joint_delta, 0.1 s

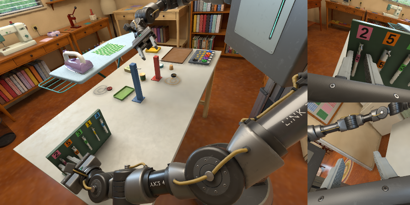R joints 80 60 -94 108 -20 47 -83, 460 -168 337, -17 96 -23, 82 1 -57, 60. L joints 50 17 -65 37 3 20 -126, 808 172 113, 83 -54 -17, -54 -84 0, 24. Torso joints 826. Base. Camera 462 474 597, 1 -76 -65, -99 8 -11

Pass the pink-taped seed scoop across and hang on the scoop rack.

R500500500501500499501500 L478584492624485488509500 B500500500
